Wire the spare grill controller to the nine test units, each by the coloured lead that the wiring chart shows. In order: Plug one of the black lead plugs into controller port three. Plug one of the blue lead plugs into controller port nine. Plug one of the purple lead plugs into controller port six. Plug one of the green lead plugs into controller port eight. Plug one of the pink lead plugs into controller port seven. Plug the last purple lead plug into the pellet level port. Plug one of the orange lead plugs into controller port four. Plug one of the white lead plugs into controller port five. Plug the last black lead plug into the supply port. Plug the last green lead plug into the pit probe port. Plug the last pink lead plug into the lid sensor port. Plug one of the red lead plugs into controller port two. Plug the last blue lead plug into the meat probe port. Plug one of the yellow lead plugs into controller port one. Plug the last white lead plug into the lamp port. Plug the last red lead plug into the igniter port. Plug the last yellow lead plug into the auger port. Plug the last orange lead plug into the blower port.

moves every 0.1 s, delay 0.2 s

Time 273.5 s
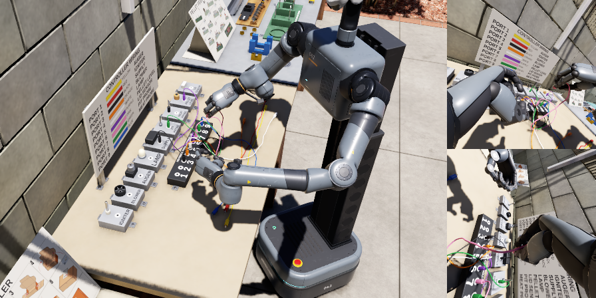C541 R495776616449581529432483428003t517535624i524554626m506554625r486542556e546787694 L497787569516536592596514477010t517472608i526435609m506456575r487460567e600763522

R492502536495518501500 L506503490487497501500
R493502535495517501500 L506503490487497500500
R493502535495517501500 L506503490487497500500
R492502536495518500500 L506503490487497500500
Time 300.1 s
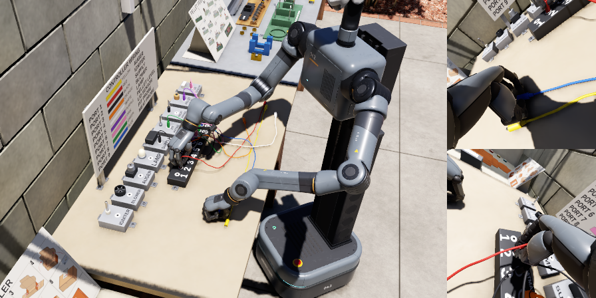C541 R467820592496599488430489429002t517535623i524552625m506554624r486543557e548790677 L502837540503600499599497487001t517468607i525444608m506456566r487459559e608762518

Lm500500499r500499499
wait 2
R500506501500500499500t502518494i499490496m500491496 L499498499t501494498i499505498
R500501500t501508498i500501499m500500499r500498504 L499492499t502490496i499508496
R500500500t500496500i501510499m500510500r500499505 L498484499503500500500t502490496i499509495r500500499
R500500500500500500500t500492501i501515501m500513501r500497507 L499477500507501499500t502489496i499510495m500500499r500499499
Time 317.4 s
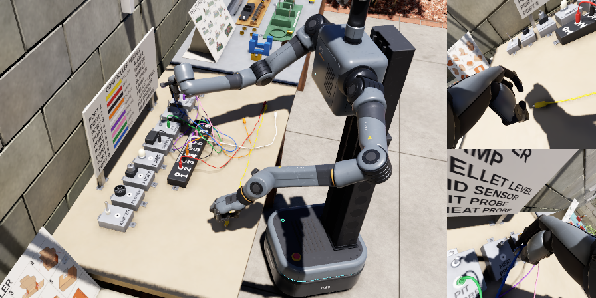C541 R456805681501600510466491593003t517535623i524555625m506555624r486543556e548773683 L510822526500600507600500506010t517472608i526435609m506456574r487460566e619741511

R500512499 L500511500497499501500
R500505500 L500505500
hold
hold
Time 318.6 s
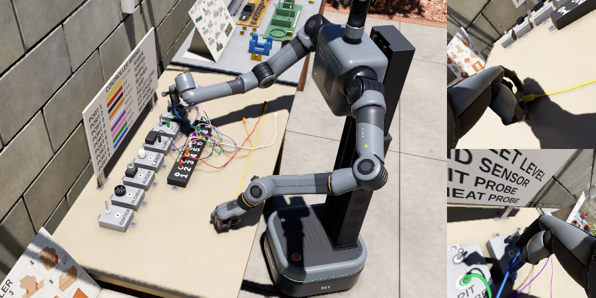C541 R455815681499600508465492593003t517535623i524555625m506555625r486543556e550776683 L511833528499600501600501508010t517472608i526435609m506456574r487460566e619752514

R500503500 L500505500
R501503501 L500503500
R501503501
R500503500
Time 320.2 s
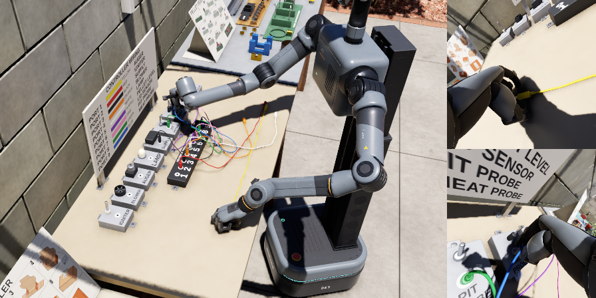C541 R455819681498600508465491593002t517536623i524554624m506554624r486543556e551776682 L512837528499600501600501508009t517471607i526436609m506456574r487460566e618755515

R501513502
Lt499502501
Lt500499501i500503500
Lt500497500i500505500
Lt500496500i500505500
Li500505500
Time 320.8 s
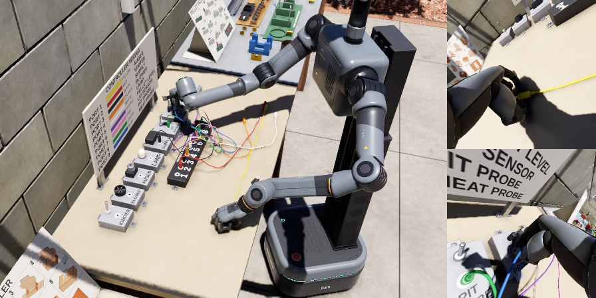C541 R455819681498600509465491593002t517536623i524554624m506554624r486543556e551776682 L512837528499600501600501508008t517471607i525436609m506456574r487460566e618755515

Li500505500
Lt500498500i500503500
Lt500501500i500501499
Lt500499499i500502498m500500497r500500497
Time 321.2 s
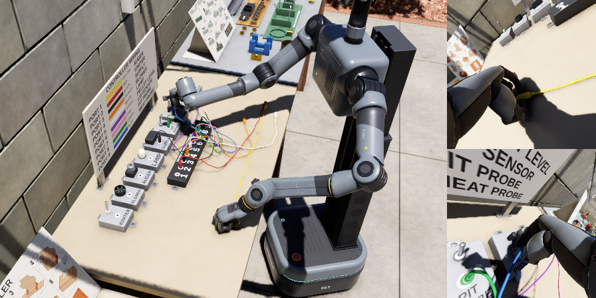C541 R455819681498600509465491593002t517536623i524554624m506554624r486543556e551776682 L512837528499600501600501508002t517468607i525443609m506456574r487460566e619755515

hold
Lt500496499i499504499m500500497r500500497
Lm500500497r500500497
Lm500500497r500500497
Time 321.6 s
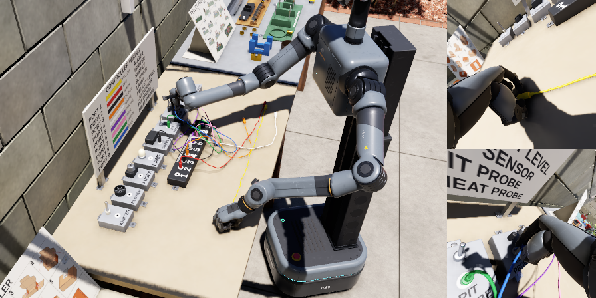C541 R455819681498600509465491593002t517536623i524554624m506554624r486543556e551776682 L512837528499600501600501508002t517468607i525443608m506456572r487460564e619755515

Lm500500497r500500497
Lm500500497r500499498
Li500504498m500500497r500499498
hold
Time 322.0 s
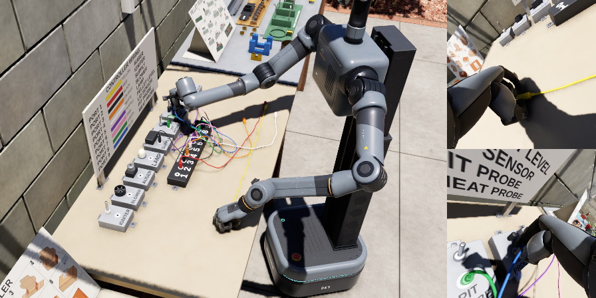C541 R455819681498600509465491593002t517536623i524554624m506554624r486543556e551776682 L512837528499600501600501508001t517467607i525444609m506456568r487460560e619755515

hold
R501506501t503524490i499489495m500488494r500499501 L498499501t501494498i499506497r500499500
R501501500500500499500t501511495i500499498m500498497r500498504 L498496501t502490496i499509495r500499499
R500500500500500500500t500496500i501510500m500509500r500499505 L499490500502501500500t502489496i499509495m500499499
Rt500490500i501513500m500512500r500498507 L500485500503502500500i499510495m500499498r500499499
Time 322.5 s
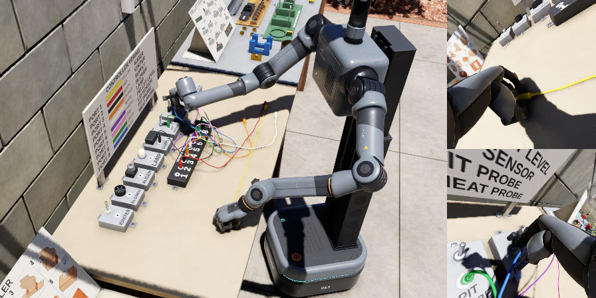C541 R455819681498600508465492593002t517536623i524554625m506554625r486543557e551776682 L512837528499600501600501508001t517467607i525444609m506456566r487458558e619755515

R501496501t500488501i501513501m500512501r500499507 L500480499505502499500
R501491501i501506500m500507500 L500479501508503499500r500500499
R500480500t500497500i500501500m500502500 L499479505510503499500t503489495r500500499
R499470499t500501500 L499481509511504499500
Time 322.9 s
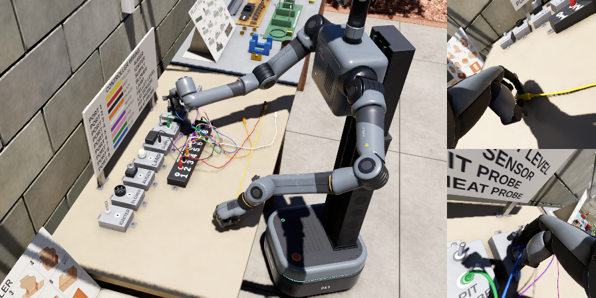C541 R456819681498600508465492593022t517528623i525567625m506566624r487540565e551777682 L512831529500600505600500506000t516466607i525445609m506455564r486457557e619750513

R500460498t500501500m500499500 L498482513511504499500
R502455498501498500500 L497483518511504499500
R504459494502494499500 L497483520512504498500
R507467490504490499500 L497483521512505498500
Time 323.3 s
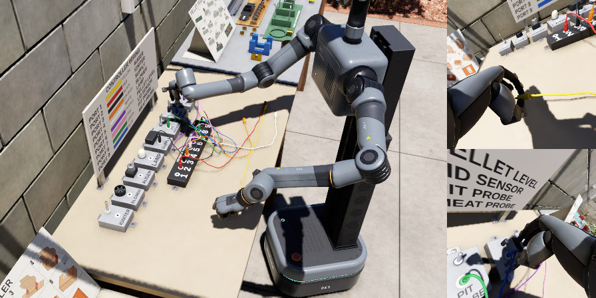C541 R456806680498600508465492593026t517526623i525568624m506568624r487540567e550776683 L511823533502598521600498500000t516466607i525445609m506455564r486457556e617741511

R509475486505487499500e503504507 L497484521512505499500
R511481483506484499500 L497484521512504499500
R512483482506483499500 L497484521512504498500
R513482482506483499500 L497484521512504498500
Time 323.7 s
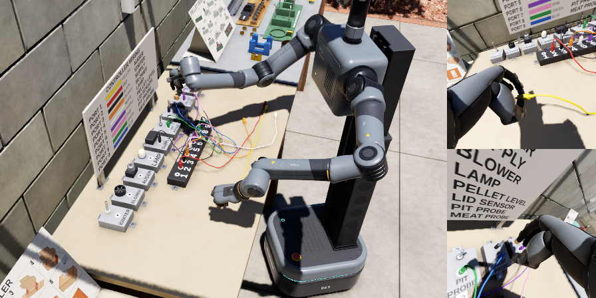C541 R458791676497599513453487587026t517526623i525568624m506567624r487540567e550776684 L510815542505593537600497493000t516466607i525445609m506455564r486457556e615739510

R513482482506483498500 L497484521512505499500
R512482482507483498500 L497484521513505499500
R512482482507483499500 L497484520513504499500
R512483482506483499500 L497485520512504499500
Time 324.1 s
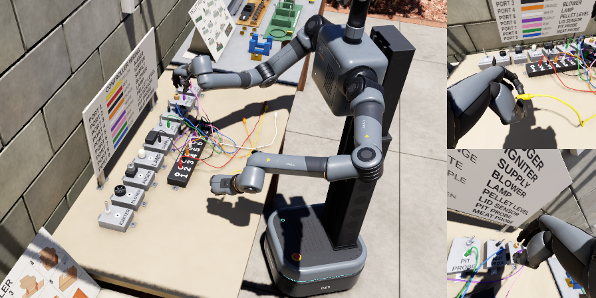C541 R464783668495597522432481571026t517526623i525568624m506567624r487540567e552778687 L508808552510584553599498486000t516466607i525445609m506455564r486457556e613741511

R512483482506483499500 L497485521511505499500
R512482482506483499500 L496485522512505499500
R512483482506483499500 L496487523512504498500e490509505
R512485482506483498500 L496490525512504498500e489510506
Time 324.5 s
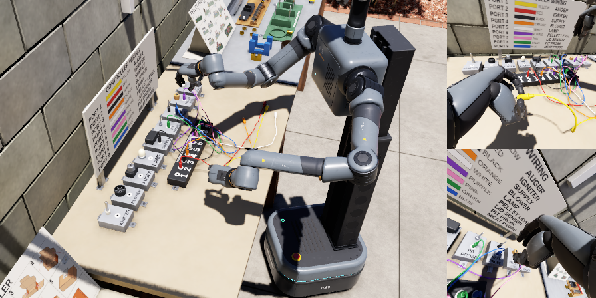C541 R469776661490595530416475548026t517526623i525568624m506567624r487540567e553779689 L507800561515573566598500479000t516466607i525445609m506455564r486457556e610745513

R513488483506483498500 L496492526512504499500e489514508
R513491483506483499500 L496493527512504499500e489516509
R512493483506483499500 L496492527512504499500e488516510
R512494483506483499500 L496492528512504499500e488516511
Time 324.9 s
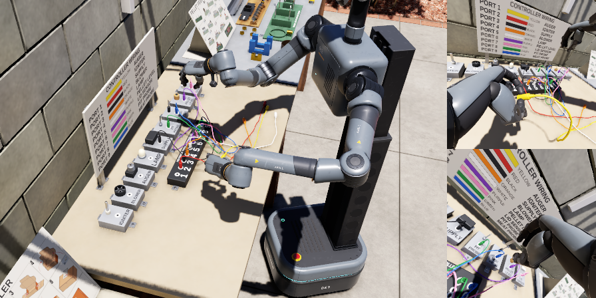C541 R475769653483592536406474523026t517526623i525568624m506567624r487540567e553779690 L505795573521560578596502473000t516466607i525445609m506455564r486457556e605750515

R513495482506483499500 L496493528512504499500t504489495i499510494e487515512
R513496482506483499500 L496493528512505499500
R513496483506482498500 L496493528512505499500
R512495483506483498500 L496493528512504499500
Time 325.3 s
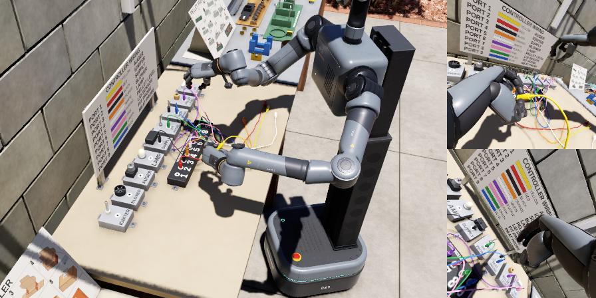C541 R480767645475588539403474495026t517526623i525568624m506567624r487540567e553780692 L504791585527545586594506467000t516466607i525445609m506455564r486457556e600757520

R512495483506483499500e497497505 L496493528512504499500
R513495483506483499500 L496493528511504499500
R513495483506483499500 L496493528511504499500
R512495483506483499500 L496493528512504499500
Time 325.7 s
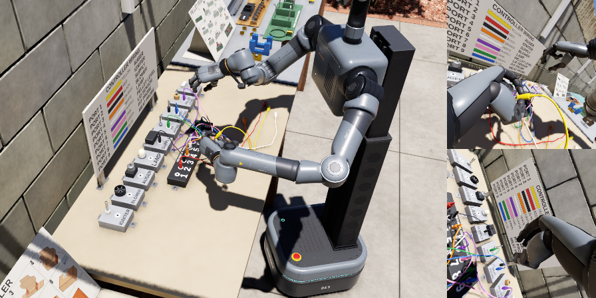C541 R485765638466585540408479468026t517526623i525568624m506567624r487540567e553779694 L502787597533528590592512462000t516466607i525445609m506455564r486457556e594764527

R513495483506482499500 L496493529512504499500
R513495483506482499500 L496493528512504499500
R513495484506483499500 L496493528511504499500
R512495483506483498500 L497494526510504499500
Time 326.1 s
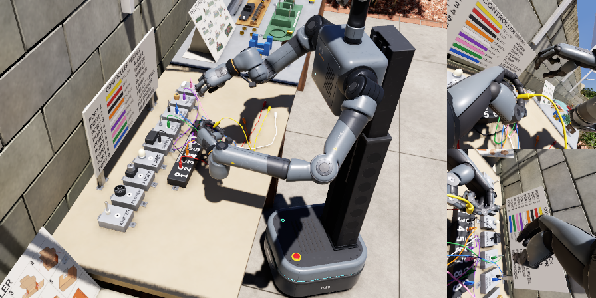C541 R491763630457582538419484443026t517526623i525568624m506567624r487540567e552778695 L500784610539512591590517459000t516466607i525445609m506455564r486457556e588770536

R512495483506483498500 L498495519508503499500
R512495483506483499500 L498497512505501499500e496507514
R513495484506484499500 L499498505e499506509
R512495485505485499500 L501499501501500500500e500502503
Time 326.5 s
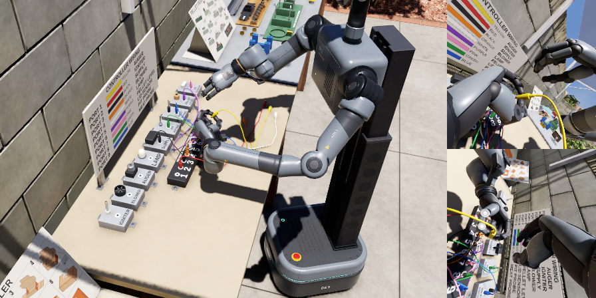C541 R496760623450579534436493423026t517526623i525568624m506567624r487540567e550777695 L499780620545497589587523457000t516466607i525445609m506455564r486457556e583774545

R508496489504488499500 L501500500
R505498493503492499500
R502499497
hold
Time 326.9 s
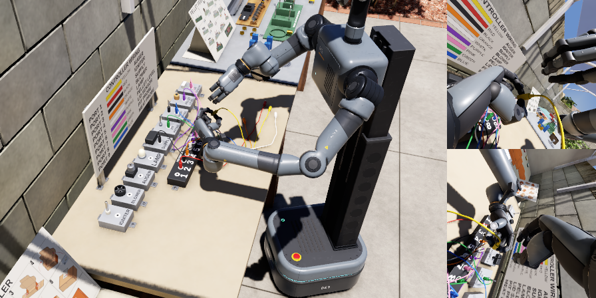C541 R501759617444577529455500411026t517526623i525568624m506567624r487540567e548774693 L499780622545495589587524457000t516466607i525445609m506455564r486457556e583776547

hold
hold
R500506500
R499513500 Lt505489495
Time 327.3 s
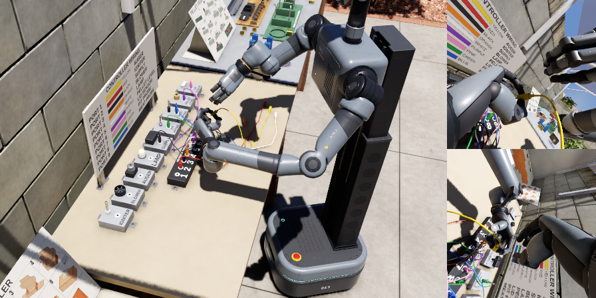C541 R501758616443577528457502410026t517526623i525568624m506567624r487540567e548774693 L499780622545495589587524457000t516466607i525445609m506455564r486457556e583776547

R498521501501501500500
R497526502
R497525502501501500500
R499523501
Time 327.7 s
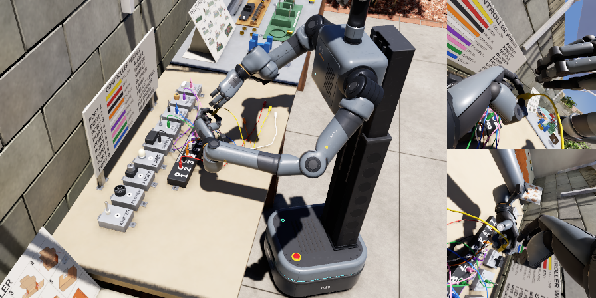C541 R501765616443577529457502410026t517526623i525568624m506567624r487540567e550776695 L499780622545495589587524457000t517467607i525445609m506455564r486457556e583776547

R501518500500501500500
R502513499
R502509499
R501506500
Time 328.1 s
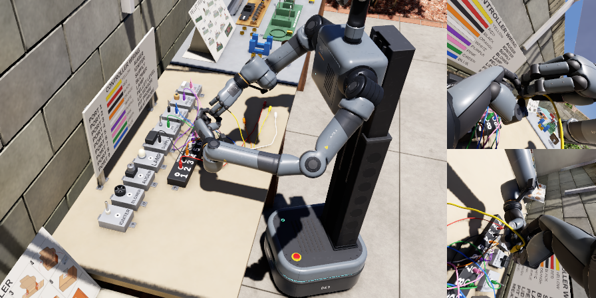C541 R500774616444577530456503410026t517526623i525568624m506567624r487540567e553779698 L499780622545495589587524457000t518467607i525445609m506455564r486457556e583776547

R500503500
R500501500
hold
hold
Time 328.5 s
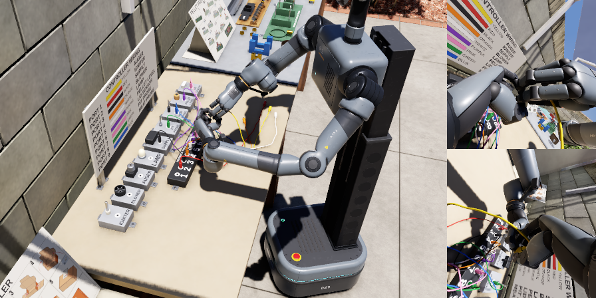C541 R501777616444577530456503410026t517526623i525568624m506567624r487540567e555780699 L499780622545495589587524457000t518467607i525445609m506455564r486457556e583776547

Rt500504500i500496500m500495500
hold
Rt500504500i500495500m500495500
Rt500504500i500495500m500495500
Rt500504500i500495500m500495500
Rt500504500i500495500m500495500
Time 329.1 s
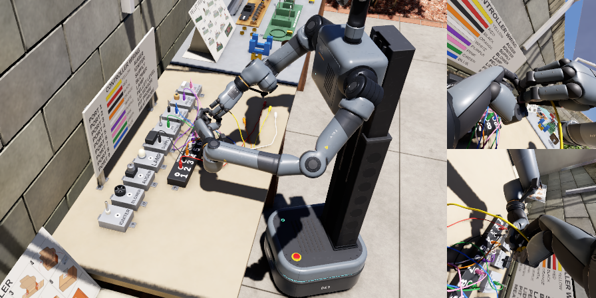C541 R501776616444577530456503410017t517529623i525564625m506563624r487540567e555780699 L499780622545495589587524457000t518467607i525445609m506455564r486457556e583776547

Rt500504500i500495500m500495500
Rt500499500i499494500m500495500
Ri499493500m500500499
Rt500504499i500497499m500498499
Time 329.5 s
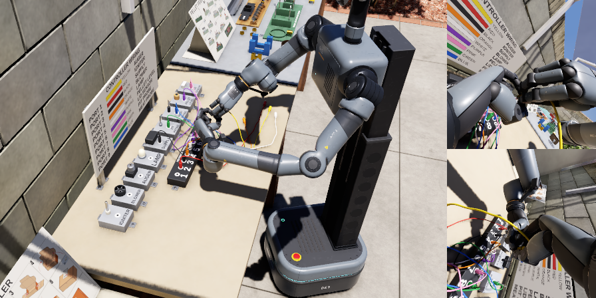C541 R501776616444577530456503410009t517533624i525559625m506557625r487540567e555780699 L499780622545495589587524457000t518467607i525445609m506455564r486457556e583776547

Rt501513497i500495498m500496498r500500498
Rt501518495i499492496m500492497r500500497
Rt502519494i499490496m500490496r500500497
Ri499490496m500489495r500500497
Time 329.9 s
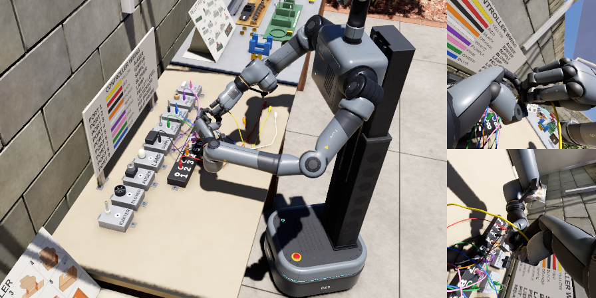C541 R501776616444577530456503410006t517533624i524556625m506556625r487540566e555780699 L499780622545495589587524457000t518467607i525445609m506455564r486457556e583776547

Rt501517494r500500497
Rr500500497
Rr500500497
Rm500489494r500500497
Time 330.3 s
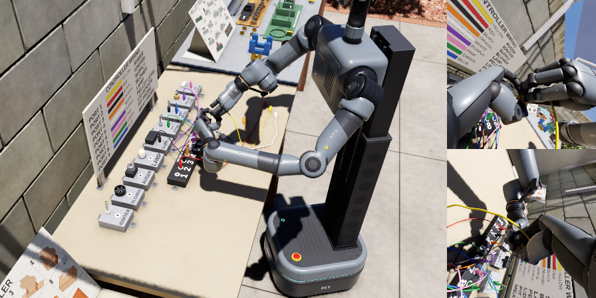C541 R501776616444577530456503410004t517535623i524555625m506556625r487541562e555780699 L499780622545495589587524457000t517467607i525445609m506455564r486457556e583776547

hold
Rr500501498 Lt502494497i500505497
L499500500500501500500t501500500i500501500
L499500501500501501500t500501500i500499500
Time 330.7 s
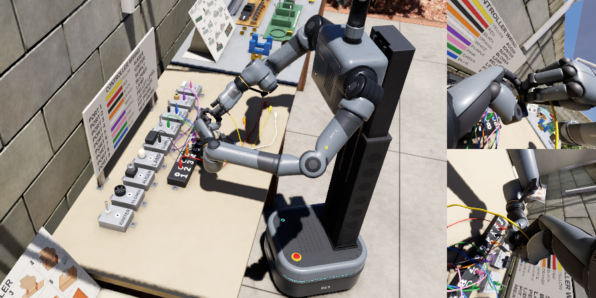C541 R501776616444577530456503410004t517535623i524555625m506556625r487541559e555780699 L499780622545495589587524457000t517467607i525445609m506455564r486457556e583776547

Rr500501499 L499500501t500501500i500498500
R501498500 L498502500500500500500t500501499
R503496499 L496505499t500502499i500497500
R504495498i500494497m500488494 L492506494t501506500i501493500m500501504r500501504
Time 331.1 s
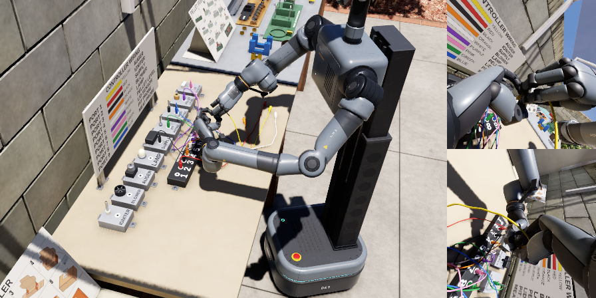C541 R500777616444577530456503410003t518536623i524554624m506556625r487542557e555780699 L498780622546495589587524457004t517469608i525443609m506455564r486457556e582776548

R503496498 L488505486t501504500m500500506r500501505
R502497499t500514495i500496499m500489495 L487504480t500501500m500500506r500501505
R501498499t500512496i500498499m500491495 L488503481m500500506r500501505
L492502486m500501505r500501505
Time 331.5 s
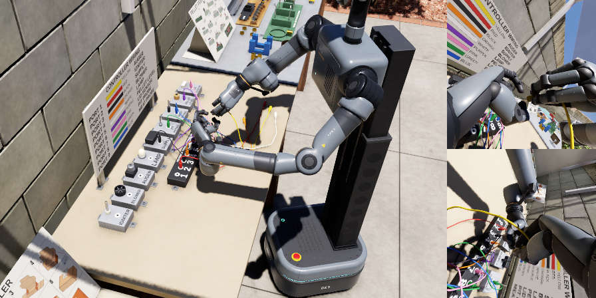C541 R502775616444577530456503410002t518536623i524553624m506555625r486542557e554780698 L495782619546495589587524457011t517474608i525437609m506456567r487458560e579774550

Rm500490495 L497501494t500499500r500501504
Ri500497499 Lm500500502
Lm500500501
hold
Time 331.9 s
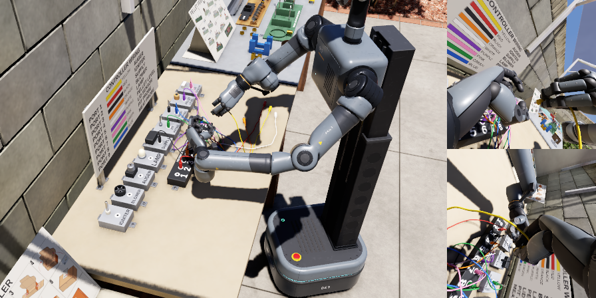C541 R502775615444577530456503410003t518536623i524553624m506556625r486542557e554780698 L491783613546495589587524457010t517473607i526436609m506456574r487459566e575772551

L500500498499500501500
Rt499513496m500489495 L500500496497500501500
Rm500489494 L501500492493499502500
L504500487488498503500
